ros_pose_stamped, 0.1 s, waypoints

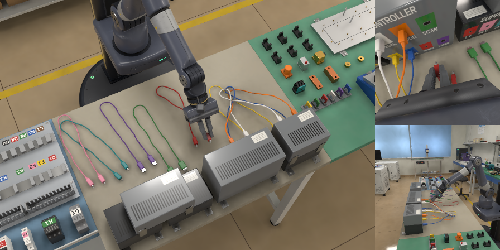R 655 34 69, 64 -2 -77, -3 -100 1, 13. Base. Camera 1267 -398 1503, -42 24 -88, 46 89 2
pose: {position: {x: 0.6554, y: 0.0344, z: 0.0694}, orientation: {x: 0.941, y: -0.014, z: 0.339, w: 0.008}}
gripper: {position: 0.0126}
base: {forward: 0.0000, left: 0.0000, turn_left: 0.000}

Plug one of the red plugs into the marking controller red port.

pose: {position: {x: 0.7130, y: 0.0512, z: 0.0514}, orientation: {x: 0.940, y: -0.010, z: 0.340, w: 0.006}}
gripper: {position: 0.0000}
base: {forward: -0.0004, left: 0.0000, turn_left: 0.000}
